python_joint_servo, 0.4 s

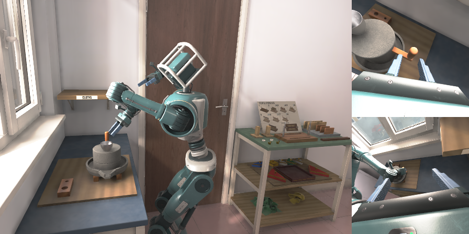R joints 74 91 -17 136 -59 66 26, 314 -213 446, 65 61 -46, 61 -77 -16, 110. L joints 114 8 -110 114 -104 98 136, 436 59 192, 56 39 -73, 57 -82 0, 43. Torso joints 362. Base. Camera -10 1323 624, 7 -97 -24, -100 -8 4
right.servo_j([1.292, 1.590, -0.293, 2.370, -1.036, 1.145, 0.459])
right.gripper.move(0.110)
left.servo_j([1.984, 0.148, -1.914, 1.982, -1.820, 1.715, 2.381])
left.gripper.move(0.043)
torso.move(0.362)
base.move(0.000, 0.000, 0.000)

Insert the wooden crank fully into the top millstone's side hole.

right.servo_j([1.293, 1.579, -0.290, 2.367, -1.042, 1.154, 0.465])
left.servo_j([2.142, 0.114, -1.850, 1.979, -1.649, 1.730, 2.361])
